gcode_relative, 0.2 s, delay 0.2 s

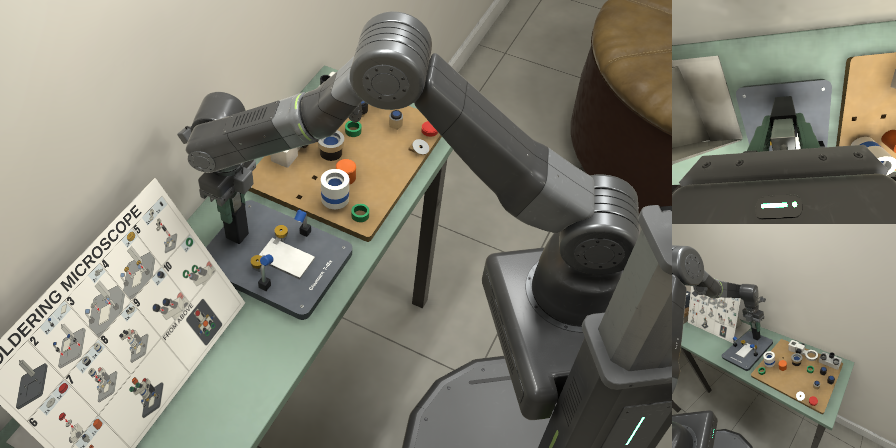R 324 576 87, 0 0 -100, 80 -60 0, 33. Base. Camera -688 505 1236, 63 -8 -77, -13 -99 -1

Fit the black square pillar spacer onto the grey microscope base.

G91 G1 X0.7 Y-0.2 Z-0.5 A-0.1 B-0.1 C0.0 S48.2
